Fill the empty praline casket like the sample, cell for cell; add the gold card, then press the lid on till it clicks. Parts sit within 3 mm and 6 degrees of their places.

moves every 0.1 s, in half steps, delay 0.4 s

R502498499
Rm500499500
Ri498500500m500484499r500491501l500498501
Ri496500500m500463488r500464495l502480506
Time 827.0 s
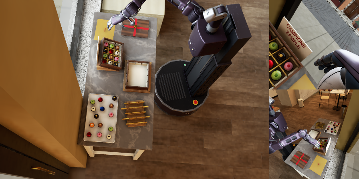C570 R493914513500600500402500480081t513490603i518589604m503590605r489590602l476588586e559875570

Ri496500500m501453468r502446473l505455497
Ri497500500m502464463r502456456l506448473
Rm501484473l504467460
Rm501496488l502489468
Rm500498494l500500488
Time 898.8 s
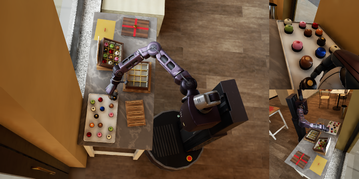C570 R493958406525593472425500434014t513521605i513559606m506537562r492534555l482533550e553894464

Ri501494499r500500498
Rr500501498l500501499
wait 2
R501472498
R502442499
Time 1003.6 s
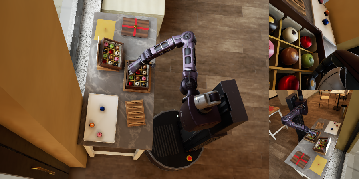C570 R523957454477596518431497427016t514520604i513561605m505536557r491534551l482534546e605886480

R478442448t498499500i500502500m500500504
R463462419502502501500r500500502l501499502
R453484399m500500502r500500502l501500502
R449498386502504501500
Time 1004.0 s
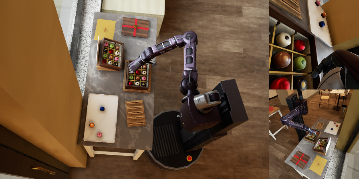C570 R523950454477596518431497427020t515516604i513561605m505536558r491534551l482534547e608886479

R449500384r500500502l500500501
R448500382502504501500
R449498386
R448498382503502503500e372504455
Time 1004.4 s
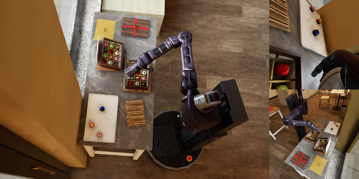C570 R516944438476595519431498428022t513515604i513563605m505536562r491534554l482533549e599886480

R451500385
R450498383503502503500
R451500385
R449498384502504501500
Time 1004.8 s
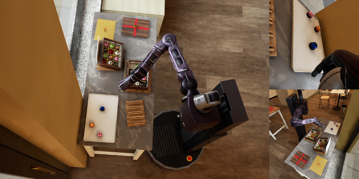C570 R507944419477595521429498429022t513515604i513563605m505536562r491534555l482533550e575889476

R452500387e406504403
R451498385502502501500e415500398
R452498387503502503500e427500395
R451498385
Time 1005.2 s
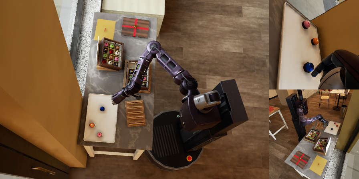C570 R495944394476594523428499430022t513515604i513563605m505536562r491534556l482533550e552890463

R452498387501502504500
R452500387501502502500
R452502389502502501500
R461514405502502501500
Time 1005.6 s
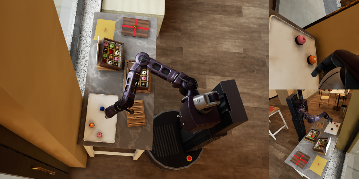C570 R485944372476594526427500432022t513515604i513563605m505536562r491534556l482533550e534891443

R470528428
R484542461e496520451
R493546485e502524479
R500532500e503520497
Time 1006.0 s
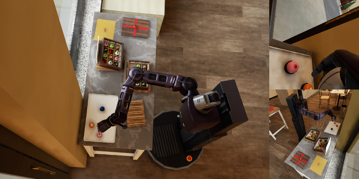C570 R475944350476593528426501433022t513515604i513563605m505536562r491534556l482533550e525892420

Re502512501
R502502499501500502500
hold
R502500499
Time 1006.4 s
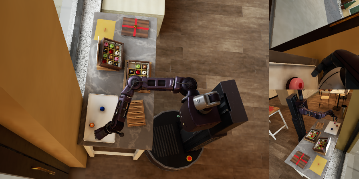C570 R472952343476593528425501433022t513515604i513563605m505536562r491534556l482533550e524896408

R502506499
R504516499
R504524499t500505500i500496500
R504526499
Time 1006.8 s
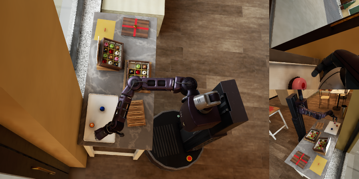C570 R472953343475593528425500433022t513515604i513563605m505536562r491534556l482533550e524897408

R502520499t500505500i500496500
Rt500504500i500496500
Rt500504500i500496500
Rt500499500i500498500
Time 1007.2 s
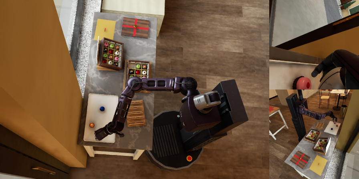C570 R472957343475593528425500433019t513517604i513561605m505536562r491534556l482533550e524899407

Rt500503499i500496499r500500499
Rt500504499m500500498r500500498l500500498
Rt500506499i500496499
Rm500500497r500500498
Rr500500498l501501498
Rm500500498r500500498
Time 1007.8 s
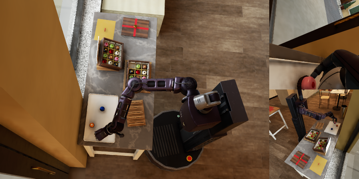C570 R472958343475593528425500433014t513521604i513557605m505536562r491534555l482533550e524901407

Rt500504499
R501494498
R501470498
R502440501
R508420512e494448523
R515420529
R529444562
